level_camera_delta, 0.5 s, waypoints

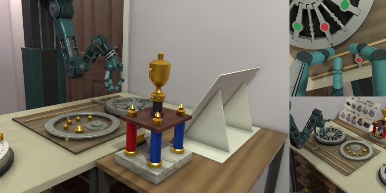R -154 251 1178, 0 100 -3, -100 0 -2, 24, tips 0 -16 152, 28 16 153, -11 6 152. Base. Camera 353, 1 24 97, 100 -5 0

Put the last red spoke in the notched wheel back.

R414542525503535500499t500500500i500500501m500500500 B500500500
